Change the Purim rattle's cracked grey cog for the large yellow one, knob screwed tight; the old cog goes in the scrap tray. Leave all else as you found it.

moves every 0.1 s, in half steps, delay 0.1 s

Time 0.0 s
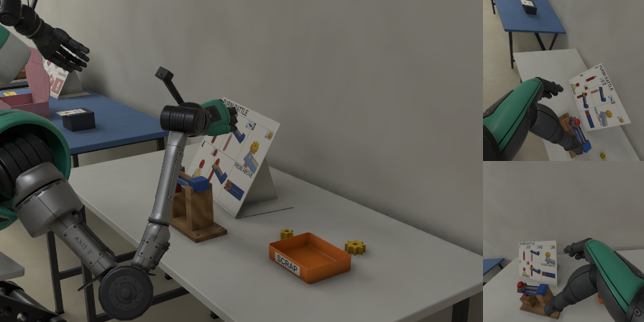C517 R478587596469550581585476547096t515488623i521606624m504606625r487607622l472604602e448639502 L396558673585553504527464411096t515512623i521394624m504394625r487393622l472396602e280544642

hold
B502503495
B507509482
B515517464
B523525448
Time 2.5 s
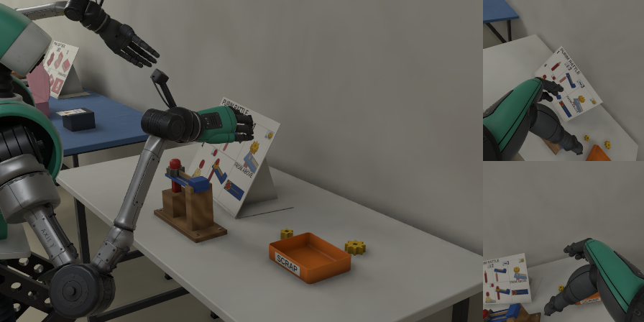C517 R488587582499550586596476515096t515488623i521606624m504606625r487607622l472604602e428639505 L438558683581553475494464407096t515512623i522395624m505394625r486424620l473414609e318544694

Lr504536447l506548454
Ll503521458
Ll500500478
Lr500499497l500499493
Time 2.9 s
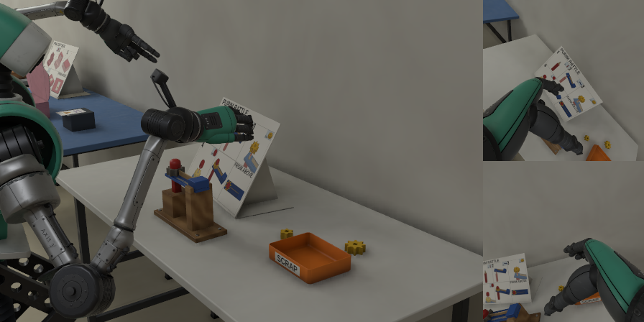C517 R488587582499550586596476515096t515488623i521606624m504606625r487607622l472604602e428639505 L438558683581553475494464407096t515512623i523394624m506394625r490460567l478461562e318544694

Ll500499497
L499500498496500499500l501500498
L500500494489502497500
L501500489482502495500e495510506
L502500485472504491500e492514507
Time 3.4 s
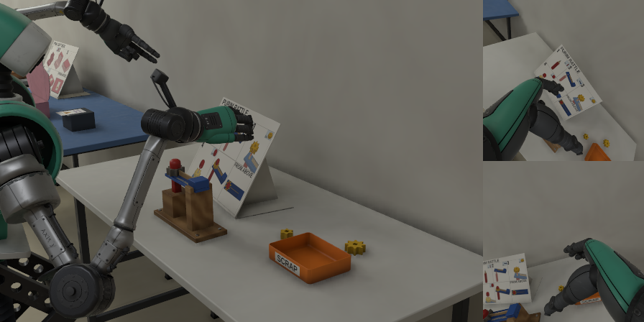C517 R488587582499550586596476515096t515488623i521606624m504606625r487607622l472604602e428639505 L438558682581551472493460409096t515512623i523394624m506394625r490459566l479461560e318545695

L503498480461504489500e490520509
L505494474452506485500e489530514
L504488472443506484500e491536517
L505476467434506480500e491540519
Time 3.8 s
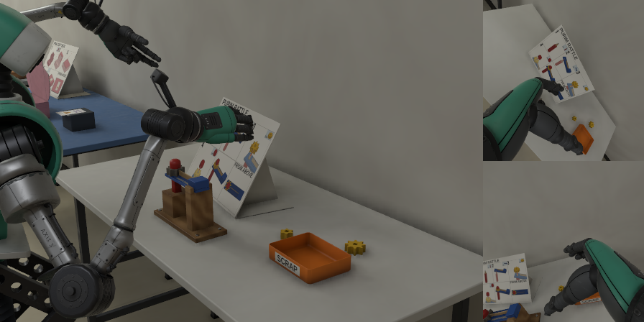C517 R488587582499550586596476515096t515488623i521606624m504606625r487607622l472604602e428639505 L439557677584534457486437424096t515512623i523394624m506394625r490459566l479461560e316550697

L505464467423506479500e492546523
L503454468414508477500e494552523
L501442475407508475500e495558525
L500430485398508474500e499564525
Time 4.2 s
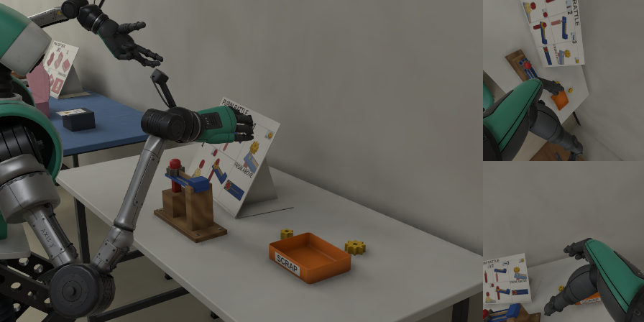C517 R488587582499550586596476515096t515488623i521606624m504606625r487607622l472604602e428639505 L440548670584493446472409468096t515512623i523394624m506394625r490459566l479461560e314560701

L498418499391508476500e505566525
L496416516385508478500e512572526
L498416536377508480500e518572524
L502424556373510486500e526574524
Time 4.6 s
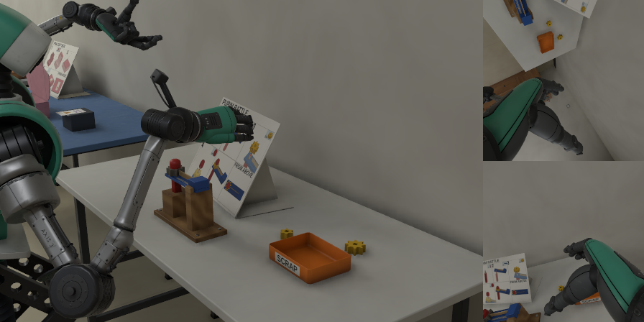C517 R488587582498550586596476515096t515488623i521606624m504606625r487607622l472604602e428639505 L439529672577445467458418539096t515512623i523394624m506394625r490459566l479461560e316572706

L506440571368512491500e537574525
L516460583366516498500e544576522
L531488585364518507500e551572518
L546514578367522514500e556564515
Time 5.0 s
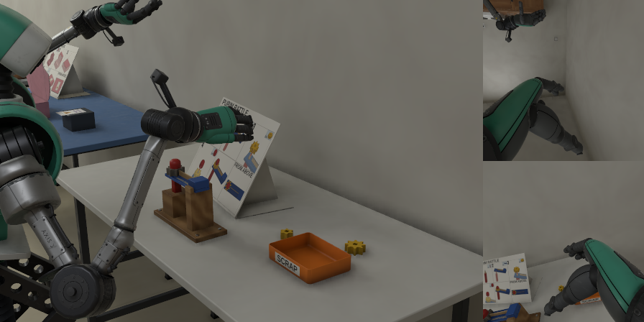C517 R488586582499550586596476515096t515488623i521606624m504606625r487607622l472604602e428639505 L442518692575439526463494593096t515512623i523394624m506394625r490459566l479461560e323586710

L562546561369526522500
L575568534372532532500e573560508
L585588500378536540500e578552504
L589602463386542551500e577544500
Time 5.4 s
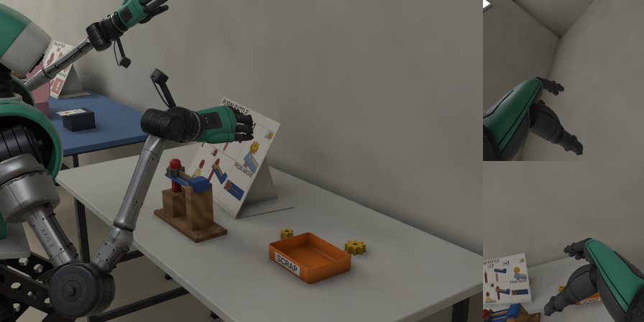C517 R488587582499550586596476515096t515488623i521606624m504606625r487607622l472604602e428639505 L454530702588483544474560576096t515512623i523394624m506394625r490459566l479461560e337598712

L583610427396544558500e578536496
L573620409411542566500e577530492
L557632431440526572500e564522491
L537642468470512576500e547516490
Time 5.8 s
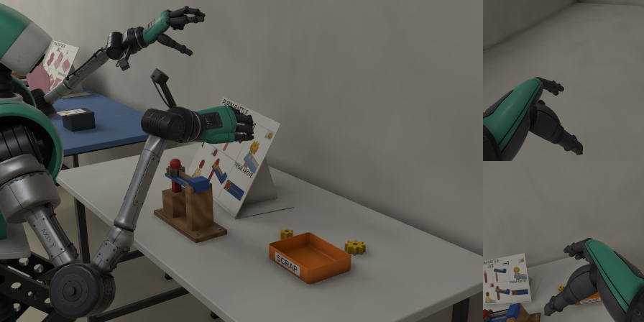C517 R488587582499550586596476515096t515488623i521606624m504606625r487607622l472604602e428639505 L471559685588548506453583531096t515512623i523394624m506394625r490459566l479461560e352604710

L514642498495504575500e531512493
L493632504504508570500e525508493
L480624502507512565500e522508496
L468610499507516560500e519506494
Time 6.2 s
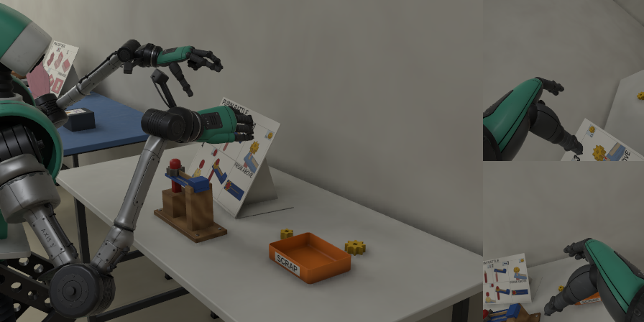C517 R488587582499550586596476515096t515488623i521606624m504606625r487607622l472604602e428639505 L470588685556583501421552534096t515512623i523394624m506394625r490459566l479461560e357606709

L462598497508518556500e517506495
L457580494507522550500e515504495
L453570491505522544500e515504495
L456554492505522538500e513504496
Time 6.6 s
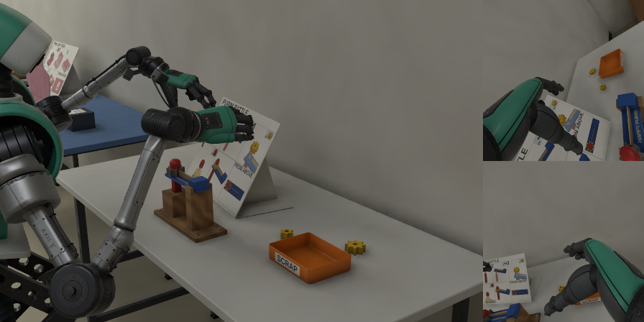C517 R488587582499550586596476515096t515488623i521606624m504606625r487607622l472604602e428639505 L462605684527596500414524546096t515512623i523394624m506394625r490459566l479461560e360608708

L460544493504520534500e513502496
L465534494502518529500e512502497
L471524494502514520500
L479514498500510515500
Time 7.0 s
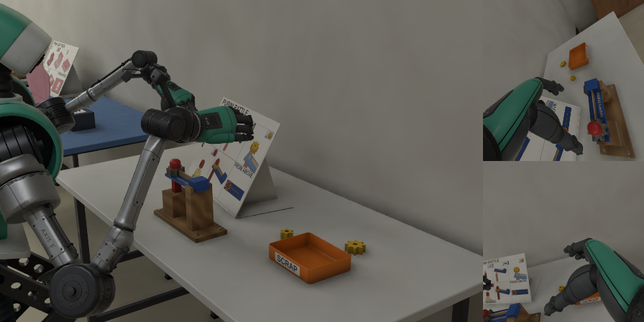C517 R488587582499550586596476515096t515488623i521606624m504606625r487607622l472604602e428639505 L453613682506600500418505557096t515512623i523394624m506394625r490459566l479461560e361608707

L487508500501506510500
L494502500
hold
hold
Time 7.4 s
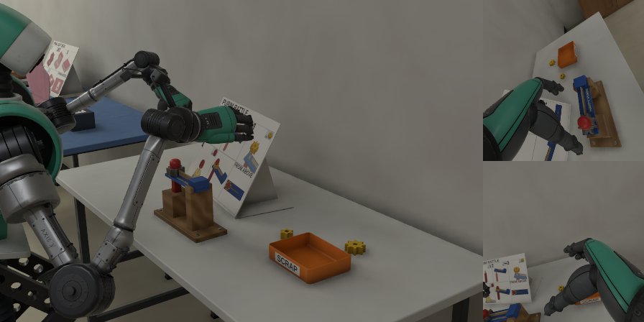C517 R488587582499550586596476515096t515488623i521606624m504606625r487607622l472604602e428639505 L451615682500600500420500560096t515512623i523394624m506394625r490459566l479461560e362608707

L499508498t500499500i500503501m500501500
L499520498t500494501i500510501m500507500
L500536500t500488501i501515501m500512500
L500544500t500486501i501512500m500512500
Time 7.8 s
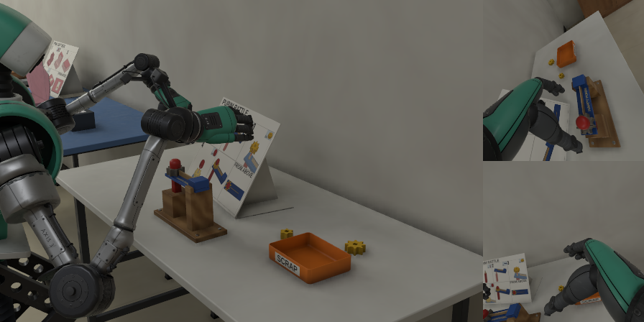C517 R488587582499550586596476515096t515488623i521606624m504606625r487607622l472604602e428639505 L451620682500600500420500560084t515504624i524407626m506403625r490459566l479461560e361609707

L500540500t500487500i500511500m500512500
L500528500500504500500t500488500i500512500m500512500
L500514500500514500500t500487500i500512500m500512500
L499506498498530501500t500494500i500504500m500511500
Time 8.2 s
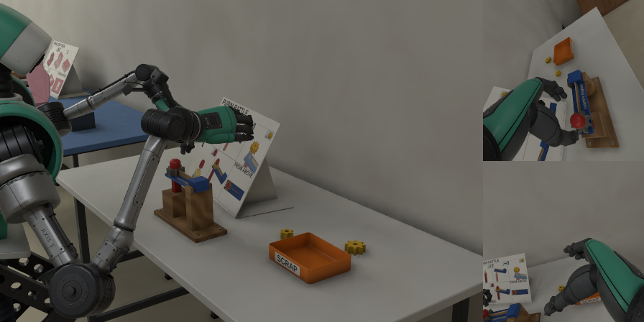C517 R488587582499550586596476515096t515488623i521606624m504606625r487607622l472604602e428639505 L451625682500600500423500563058t515490624i524419626m506416625r490459566l479461560e359611707

L500500500500554500500t500496500i500503500m500505500
L500500500500576500500t500497500m500504500
L500498500500590500500t500501500i500501500m500501500
L499500498501592502500t500490499i499506499m500506499r500500498l500500499
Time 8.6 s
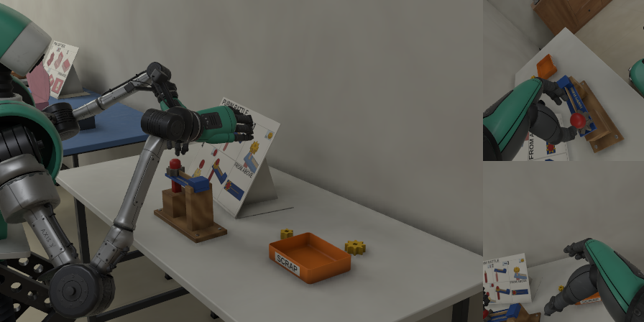C517 R488587582499550586596476515096t515488623i521606624m504606625r487607622l472604602e428639505 L451625682500600500460500592049t515486624i524422626m506422625r490459566l479461560e369611704

L501498498501592502500t500499500i500501500m500501500r500501500e570458483
L499500498501592502500t500492499i500504499m500504499r500500499e562436490
L499498502502588499500t500502500i500498500m500498500r500500501e553430490
L501498502502582499500i500498500e548430486
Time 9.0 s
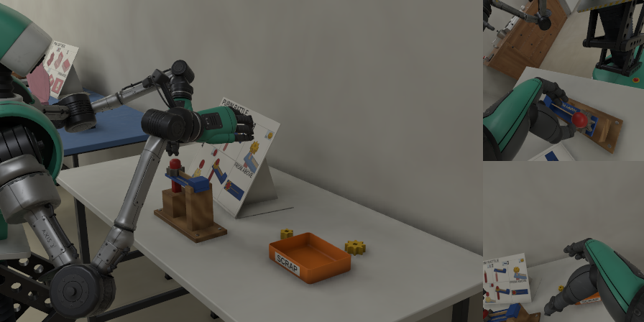C517 R488587582499550586596476515096t515488623i521606624m504606625r487607622l472604602e428639505 L451625682500600500529500596041t515481624i523425625m506425625r490460566l478461559e382601701

L500498500500578500500e542414486
L500498500501576502500e539398482
L499498502501570502500e531400476
L497502505501554502500e524424476
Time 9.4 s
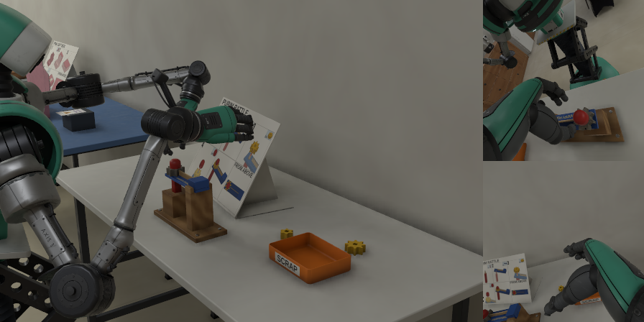C517 R488587582499550586596476515096t515488623i521606624m504606625r487607622l472604602e428639505 L451625682500600500568500573045t515483624i523423625m506423625r490460566l478461559e390582698

L497500503500538500500e516452483
L499502502500520500500
hold
hold
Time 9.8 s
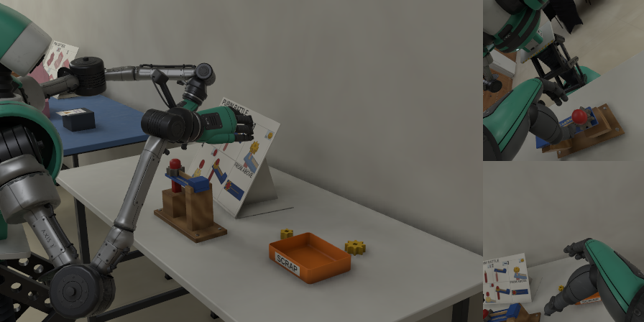C517 R488587582499550586596476515096t515488623i521606624m504606625r487607622l472604602e428639505 L451625682500600499580500560045t515483624i523423625m506423625r490460566l478461559e392576695

hold
L498514501
L495528506502500499500
L495540506
L497540505t500497500i500502500m500502500e499510502
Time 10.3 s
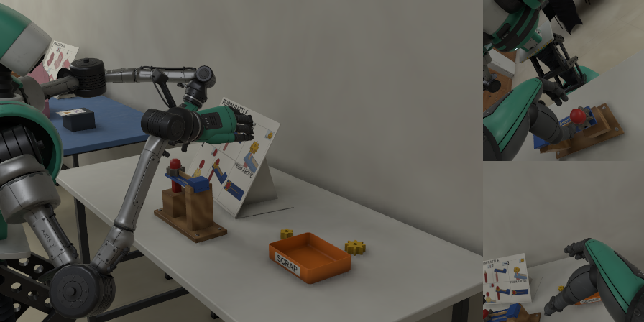C517 R488587582499550586596476515096t515488623i521606624m504606625r487607622l472604602e428639505 L451629683500600500580500560045t515483624i523423625m506423625r490460566l478461559e391578696

L499538502t500495500i500505500m500504500
L498528501
L498518501t500496500i500504500m500504500
L500506500t500497500i500504500m501504500
